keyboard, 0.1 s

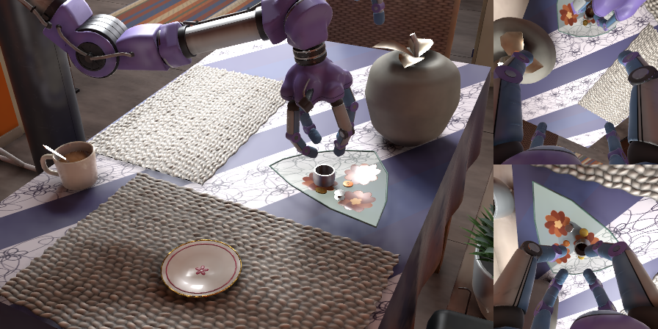R 139 612 990, 20 98 -3, -51 13 85, 52, tips 0 -36 179, 36 0 179, 0 36 179, -36 0 179. L 167 412 1211, 0 100 0, -61 0 -79, 195, tips 0 110 179, 110 0 179, 0 -110 179, -110 0 179. Camera 714, -2 56 83, 100 4 0

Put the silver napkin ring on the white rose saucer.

R> a2 f6 w1 q1 j3
